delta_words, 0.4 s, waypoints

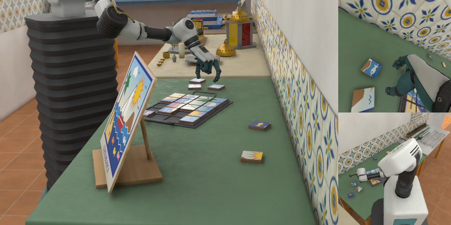R 140 474 1927, -4 100 4, 84 6 -54, 65, tips 15 7 124, 24 86 126, 6 87 126, -10 40 66, -22 39 59. Base. Camera 1341, -1 31 95, 100 4 0

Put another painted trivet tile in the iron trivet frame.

R left 29 down 9 away 163 tipnear 2 cw 2 tipright 2 open 1t500500500i500500500m500501500r500500500l500500500 B500500500
